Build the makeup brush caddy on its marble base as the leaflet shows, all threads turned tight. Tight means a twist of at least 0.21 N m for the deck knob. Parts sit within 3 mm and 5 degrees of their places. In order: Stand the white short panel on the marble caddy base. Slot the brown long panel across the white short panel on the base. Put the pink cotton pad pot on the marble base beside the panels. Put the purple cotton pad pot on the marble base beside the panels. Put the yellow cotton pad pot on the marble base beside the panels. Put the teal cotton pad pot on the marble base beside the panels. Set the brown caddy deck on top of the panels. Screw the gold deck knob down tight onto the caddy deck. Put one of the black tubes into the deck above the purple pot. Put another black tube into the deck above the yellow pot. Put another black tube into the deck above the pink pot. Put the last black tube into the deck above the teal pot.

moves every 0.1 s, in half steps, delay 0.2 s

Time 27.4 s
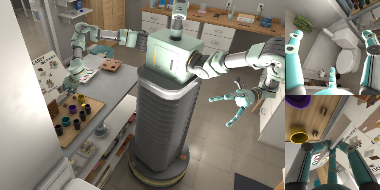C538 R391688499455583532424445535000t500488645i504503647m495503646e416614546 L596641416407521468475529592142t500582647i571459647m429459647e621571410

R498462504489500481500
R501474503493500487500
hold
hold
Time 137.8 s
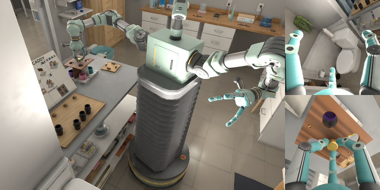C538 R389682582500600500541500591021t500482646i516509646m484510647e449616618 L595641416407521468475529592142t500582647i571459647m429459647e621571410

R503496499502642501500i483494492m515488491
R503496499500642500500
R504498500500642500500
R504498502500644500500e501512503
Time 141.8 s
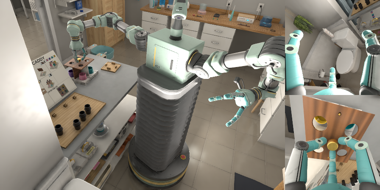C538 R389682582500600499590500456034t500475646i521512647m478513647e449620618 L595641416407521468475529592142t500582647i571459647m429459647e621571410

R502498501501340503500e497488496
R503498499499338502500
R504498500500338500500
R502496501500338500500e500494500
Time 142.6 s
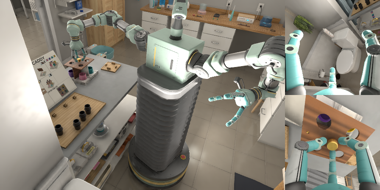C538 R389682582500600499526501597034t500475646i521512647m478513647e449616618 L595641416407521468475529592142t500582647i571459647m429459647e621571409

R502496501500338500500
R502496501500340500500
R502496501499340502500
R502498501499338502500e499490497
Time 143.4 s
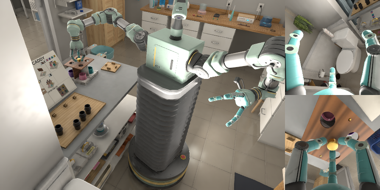C538 R389683582500600499401500512034t500475646i521512647m478513647e449612617 L595641416407521468475529592142t500582647i571459647m429459647e621571410

hold
hold
hold
hold
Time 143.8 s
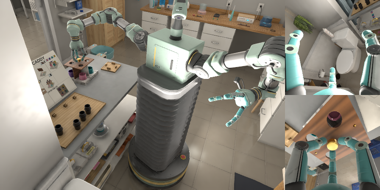C538 R389682582500600499400500501034t500475646i521512647m478513647e449612617 L595641416407521468475529592142t500582647i571459647m429459647e621571410

hold
hold
R504498500
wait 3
R502496501500506500500t500504500i496498500m505497500
R502496501500514500500t500505500i495497500
R502496501500532500500t500505500m505497499
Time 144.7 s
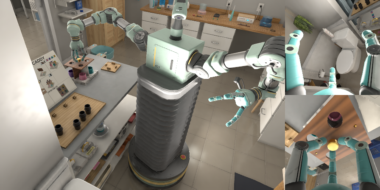C538 R389682582500600499400500501032t500476646i521512647m479512647e449612617 L595641416407521468475529592142t500582647i571459647m429459647e621571410

R502498501500552500500t500505500i495497500m506497499e499512502
R502498501500584500500t500505500i499500499m501499499
R502498501500612500500t500503499i494497498m505496498
R503498499500632500500t500507496i487494493m510492494
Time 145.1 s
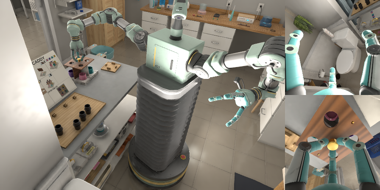C538 R389682582500600499403500526024t500481647i518510648m483511647e449613617 L595641416407521468475529592142t500582647i571459647m429459647e621571410

R503498499500640500500t500511494i481490490m516489491
R502498501500644500500t500512494i481491490m516490491e499514502
R502498501500646500500
R502496501500646500500
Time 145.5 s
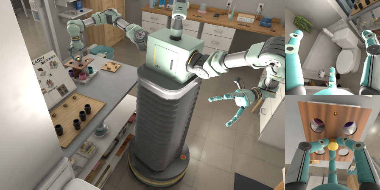C538 R389683582500600499446500584021t500482646i517509647m484509646e449614618 L595641416407521468475529592142t500582647i571459647m429459647e621571410

R502496501500646500500
R504498502500646500500t500510495i484493492m513493493
R504498502498646499500t500508496i487495494m511494495e499514502
R504498502498646499500
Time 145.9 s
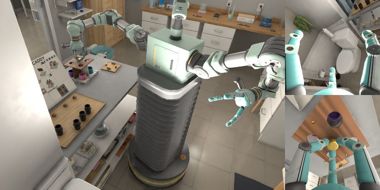C538 R389683582500600500523500597021t500482646i517509647m484509646e449615618 L595641416407521468475529592142t500582647i571459647m429459647e621571410

R504498502500646500500
R502498501501646498500
R502498501501646498500e496512498
R502498501500646500500t500509496i486494493m512494494
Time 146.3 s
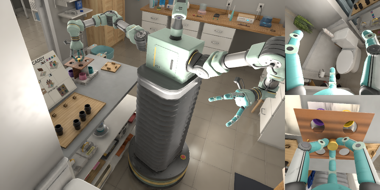C538 R389683582500600500586501551022t500481646i517509647m484509646e449617618 L595641416407521468475529592142t500582647i571459647m429459647e621571410

R504498502500646500500i487495494m511495495
R504498502500646500500e503514504
R504498502498646499500
R502498501500646500500i486494493m512494494
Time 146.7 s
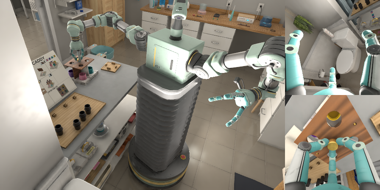C538 R389683582500600500596500474022t500482646i517509646m484509646e449619618 L595641416407521468475529592142t500582647i571459647m429459647e621571410

R502498501500646500500t500510495i484493492m514493493
R503498499501648498500t500508497i487495494m512495495e496512498
R503498499498646499500t500509496i485494493m513494494
R503498499498646499500t500508497i487495494m511495495
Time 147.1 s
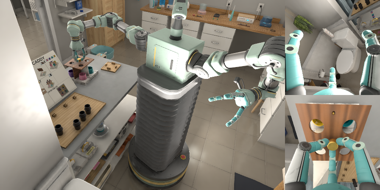C538 R389683582500600500548500412022t500482646i517509646m484509646e449620619 L595641416407521468475529592142t500582647i571459647m429459647e621571410

R504498500500638500500e499518502
R503498499500602500500
R503498499500558500500
hold
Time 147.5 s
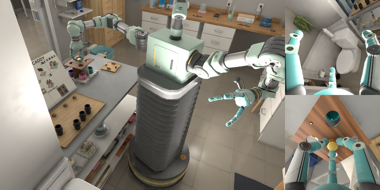C538 R389683582500600500476500403022t500482646i517509647m484509646e449623619 L595641416407521468475529592142t500582647i571459647m429459647e621571410

R502498501500508500500t500510496i485494493m513494494
Rt500511495i484493492m515493493
Rt500512494i482492490m516492491
hold
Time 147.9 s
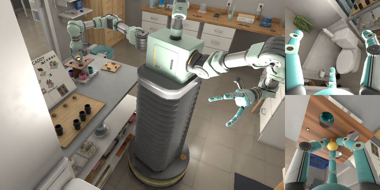C538 R389683582500600500465500406021t500482646i517509646m484509646e449623619 L595641416407521468475529592142t500582647i571459647m429459647e621571410

R503498499500498500500t500506497i491496496m508496496
R503496499500494500500t500500501i500500501m500500501
R503496499500482500500t500498500i501501500m499501500
R503498499500466500500t500497500i502501500m498502500
R502498501500434500500t500497499i503502499m497502499
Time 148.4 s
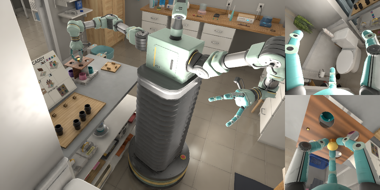C538 R389683582500600500468500405024t500480647i518510647m482510647e449623619 L595641416407521468475529592142t500582647i571459647m429459647e621571410

R502498501500398500500t500497500i504502500m497502500
R502496501500368500500
R502496501500350500500t500498500i501501500
R502496501500342500500e496490495
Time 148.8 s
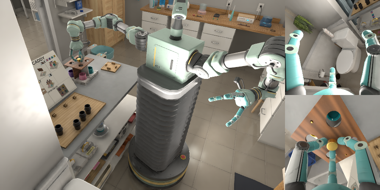C538 R389683582500600500515500401032t500477646i521511647m479512647e449621618 L595641416407521468475529592142t500582647i571459647m429459647e621571410

R502496501500340500500t500499500i500501500
R502498501500340500500
R502498501500340500500e500494500
R502498501499340502500
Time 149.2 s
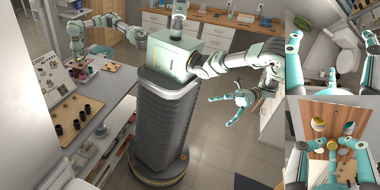C538 R389683582500600500585500448033t500476646i521512647m479512647e449619618 L595641416407521468475529592142t500582647i571459647m429459647e620571410

R502496501499338502500
R502498501500338500500
R502496501500338500500
R503496499500340500500e497490496
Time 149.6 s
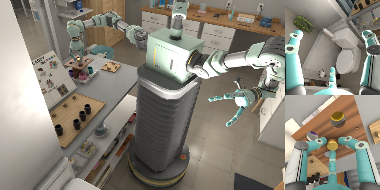C538 R389683582500600500594500533033t500476646i522512647m479512647e449618618 L595641416407521468475529592142t500582647i571459647m429459647e621571410

R502496501500340500500
R502498501498340499500
R504498502498338499500e499490497
R504498502500338500500
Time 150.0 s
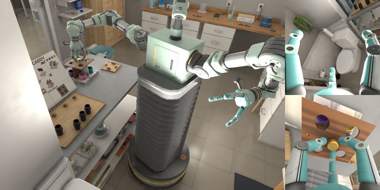C538 R389683581500600500535500594033t500476646i522512647m479512647e449616617 L595641416407521468475529592142t500582647i571459647m429459647e621571410

R502496501499338502500
R502496501499340502500e500496500
R502496501500340500500
R503498499500346500500
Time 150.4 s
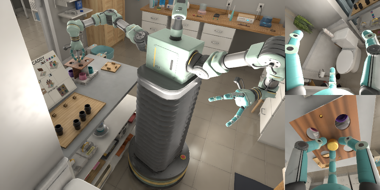C538 R389683582500600500440500580033t500476646i522512647m479512647e449614617 L595641416407521468475529592142t500582647i571459647m429459647e620571410

R503498499500358500500
R503498499500372500500
R502496501500406500500
R502496501500444500500
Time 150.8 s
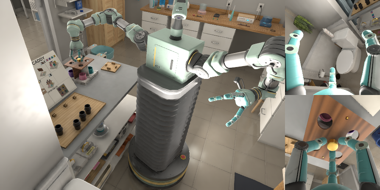C538 R389683582500600500401500515033t500476646i522512647m479512647e449612617 L595641416407521468475529592142t500582647i571459647m429459647e621571410

hold
hold
hold
hold
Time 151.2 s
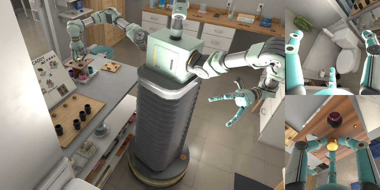C538 R389683582500600500400500499033t500476646i522512647m479512647e449611617 L595641416407521468475529592142t500582647i571459647m429459647e621571410

R502498501500506500500t500504500i496497500m504497500
R502498501500514500500
R502498501500532500500t500504500i495497500m505497500
R502498501500552500500t500504501i495498500m505498500
R503498499500578500500t500499500i495498500m501500500
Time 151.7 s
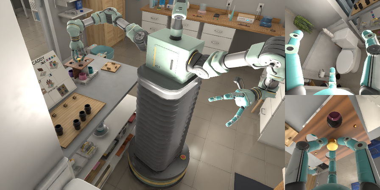C538 R389683582500600500400500503026t500479646i519510647m482510647e449612617 L595641416407521468475529592142t500582647i571459647m429459647e621571410

R503498499500598500500t500504498i493497497m507495497
R503498499500612500500t500514493i482490489m518487489
R504498502500620500500t500523487i473485480m528481479
R504496502500622500500t500525486i471484478m530480476e501512503
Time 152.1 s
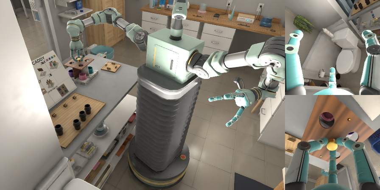C538 R389683582500600500414500551022t500480646i515508646m484510647e449612617 L595641416407521468475529592142t500582647i571459647m429459647e621571410

R504496502500624500500i472485479m529480477
R503496499499624502500t500521489i475487483m526481481
R503496499500624500500t500516492i480490488m520484486
R503496499500624500500
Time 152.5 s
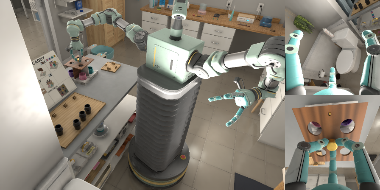C538 R389683582501600500457500590020t500481646i515508646m485510646e449613617 L595641416407521468475529592142t500582647i571459647m429459647e621571410

R503496499500622500500t500517492e499512502
R503496499502622501500m520483486
R503496499502622501500
R502498501500624500500
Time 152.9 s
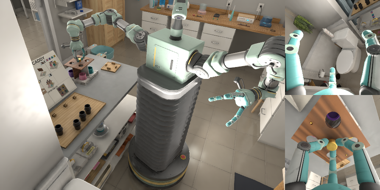C538 R389683582500600500523500597021t500481646i515508646m485510646e449615617 L595641416407521468475529592142t500582647i571459647m429459647e621571410

R502498501500624500500
R502498501500624500500e501514503
R503498499500624500500t500519490i477488485m523481483
R503498499500624500500
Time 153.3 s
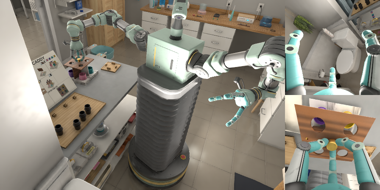C538 R389683582500600500584500554021t500480646i515508646m485510646e449616618 L595641416407521468475529592142t500582647i571459647m429459647e621571410

R503498499500620500500t500521489i476488484m524480482
R502498501500602500500t500523488i474486482m526479479
R502498501500582500500t500523487i473486481m527479478
R502498501500568500500t500524487
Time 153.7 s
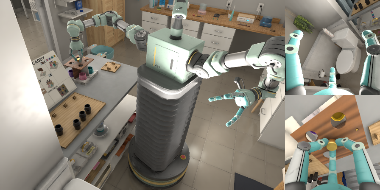C538 R389683582500600499600500499020t500481646i515508646m484509646e449617618 L595641416407521468475529592142t500582647i571459647m429459647e621571409

R502498501501562498500i473485480m528478477
R502496501501558498500e498510499
R502496501500556500500
R502496501500556500500
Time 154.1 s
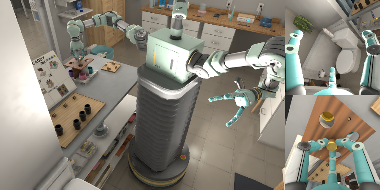C538 R389683582500600500592500461020t500481646i514508646m484509646e449618618 L595641416407521468475529592142t500582647i571459647m429459647e621571409

R502496501500556500500
R502496501500558500500
R503496499500558500500
R503496499500558500500
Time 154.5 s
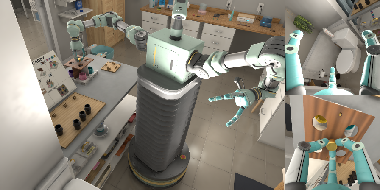C538 R389683582500600500576500435020t500481646i514508646m484509646e449619618 L595641416407521468475529592142t500582647i571459647m429459647e621571410

R502496501500556500500
R502496501500556500500
R502496501500556500500
R502496501500556500500
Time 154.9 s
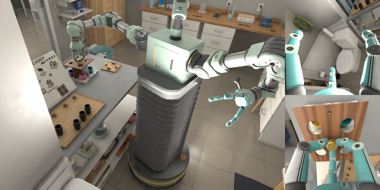C538 R389683581500600500551500414020t500481646i514508646m484509646e449619618 L595641416407521468475529592142t500582647i571459647m429459647e621571410

R502498501500556500500e496508498
R502498501500558500500t500524486i473485481m527477477
R502496501500558500500
R504496502500558500500
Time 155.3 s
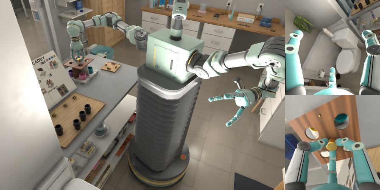C538 R389683582500600500523500403020t500481646i515508646m485510646e449620618 L595641416407521468475529592142t500582647i571459647m429459647e621571410

R502496501500556500500
R502496501500556500500i473487482m526475477
R502496501500558500500
R502496501500558500500e496508498
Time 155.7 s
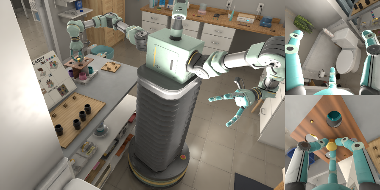C538 R389683582500600500488500401020t500481646i516506646m486510646e449620618 L595641416407521468475529592142t500582647i571459647m429459647e621571410

R504496502500556500500t500524487i472489482
R504496502500546500500
R504496502500534500500i471491481m523473477
R504496502500526500500
